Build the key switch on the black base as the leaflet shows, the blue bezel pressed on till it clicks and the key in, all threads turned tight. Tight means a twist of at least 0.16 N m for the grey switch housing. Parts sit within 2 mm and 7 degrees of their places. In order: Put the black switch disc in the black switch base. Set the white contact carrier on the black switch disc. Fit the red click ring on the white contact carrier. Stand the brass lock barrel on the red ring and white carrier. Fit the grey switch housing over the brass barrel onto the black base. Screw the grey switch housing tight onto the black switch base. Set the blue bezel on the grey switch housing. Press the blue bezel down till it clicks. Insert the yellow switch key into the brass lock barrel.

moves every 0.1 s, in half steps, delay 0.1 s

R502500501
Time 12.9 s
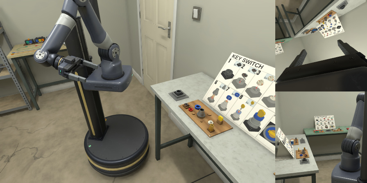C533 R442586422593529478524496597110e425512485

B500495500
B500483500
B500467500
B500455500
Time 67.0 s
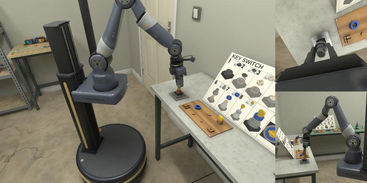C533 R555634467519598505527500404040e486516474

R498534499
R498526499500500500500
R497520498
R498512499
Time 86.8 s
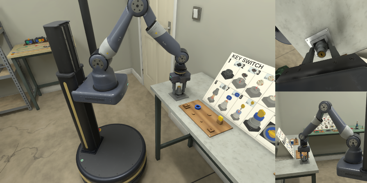C533 R555648467501600500592499539045e499525474

R499498502500438500500
R500500500500478500500
hold
hold
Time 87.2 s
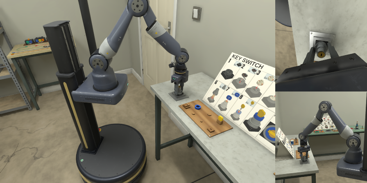C533 R555648467501600500570499571044e499525474

hold
R497498501
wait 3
R498498499500546500490
R498498499500594500500
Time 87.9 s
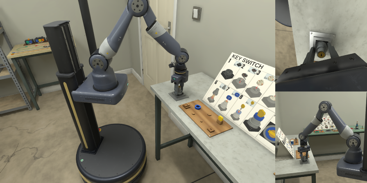C533 R555648467501600500574499568044e499525474

R498500499500612500500
R498500499500612500500
R498500499500612500500
R498500499500614500494
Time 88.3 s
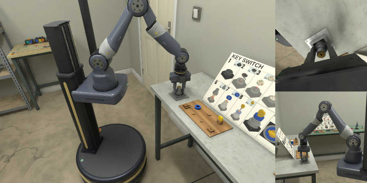C533 R555648467501600500600499491040e499525474

R498500499500614500500
R497500498500612500500
R497500498500614500500
R497500498500614500500
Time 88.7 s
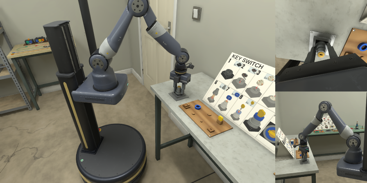C533 R555648467501600500559499419040e499525474

R497500498500610500500
R497500498498614499500
R496500500500614500500
R496500500500612500500
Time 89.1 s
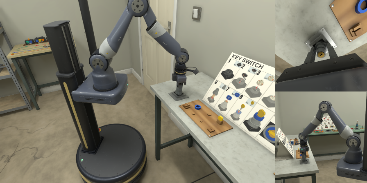C533 R555648467501600500478500402040e499525474

R496500500500614500500
R496500500500608500500
R496500500500594500500
R497500498500578500500
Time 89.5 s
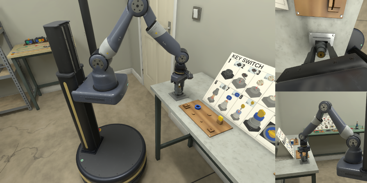C533 R555648467502600500414501449040e499525474

R497500498500558500500
R497500498500540500500
R496498500500520500500
hold
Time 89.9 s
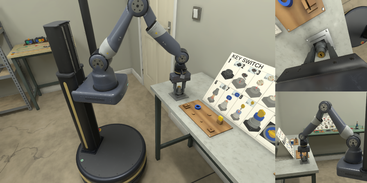C533 R555648467502600499401502484040e499525474

hold
R497498501502526501500
R497498501502550501500
R497498498500562500500
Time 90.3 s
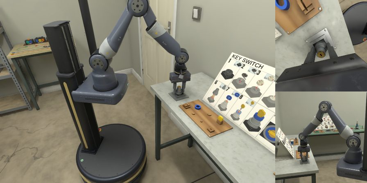C533 R555648467501600500400501498041e499525474

R497500498500566500500
R497500498500556500500
R498498499500538500500
R497498501500522500500
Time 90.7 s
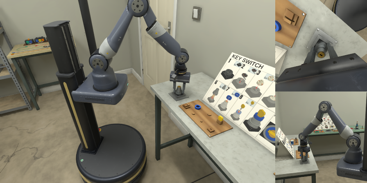C533 R555648467501600500408501538041e499525474

hold
hold
R498498499500502500510
hold
